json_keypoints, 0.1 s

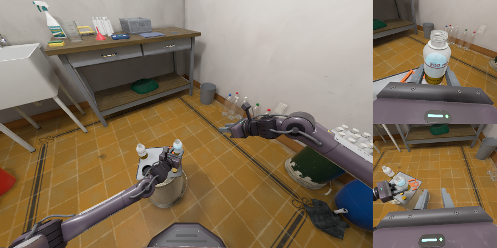R 564 -186 711, 61 47 -64, 61 -79 0, 32. L 555 51 528, 85 -35 -39, -38 -92 0, 49. Base. Camera 136 0 1149, 72 0 -69, 0 -100 0
{"right": {"points": [490.9, -242.2, 787.7, 548.1, -165.4, 710.8, 580.0, -207.0, 710.9]}, "left": {"points": [452.6, 92.9, 575.3, 541.4, 18.7, 528.2, 567.9, 82.9, 528.2]}, "base": [0.0, 0.0, 0.000]}

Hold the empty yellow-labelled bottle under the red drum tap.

{"right": {"points": [491.0, -242.3, 787.5, 548.3, -165.5, 710.6, 580.1, -207.1, 710.7]}, "left": {"points": [431.9, 128.4, 572.8, 529.8, 67.3, 525.6, 547.2, 132.7, 525.6]}, "base": [-0.1, -0.1, 0.000]}
